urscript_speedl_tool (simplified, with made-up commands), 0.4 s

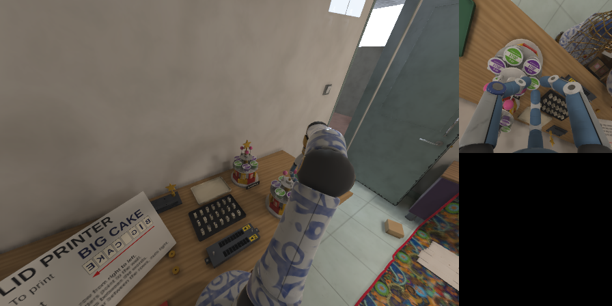R 326 496 522, 0 100 0, -80 0 -60, 18, tips 0 -17 147, 15 8 147, -15 9 147. Base. Camera 769, 0 55 84, 100 0 0

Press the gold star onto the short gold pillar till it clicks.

speedl(in_tool([-0.019, -0.012, 0.041, -0.01, 0.01, -0.05]), a=5)
rq_move(222)
set_thumb([0.000, 0.000, 0.000])
set_index([0.000, 0.000, 0.000])
set_middle([0.000, 0.000, 0.000])
set_base([0.000, 0.000, 0.000])
